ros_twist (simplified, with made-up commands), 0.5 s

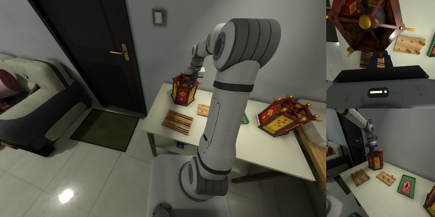R 597 -10 221, 0 0 -100, -2 -100 0, 18. Base. Camera -1 154 706, 62 3 -79, 5 -100 0

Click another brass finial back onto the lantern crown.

twist: {linear: {x: 0.000, y: 0.000, z: -0.025}, angular: {x: 0.00, y: 0.00, z: 0.00}}
gripper: {position: 0.000}
cmd_vel: {linear: {x: 0.000, y: 0.000}, angular: {z: 0.000}}
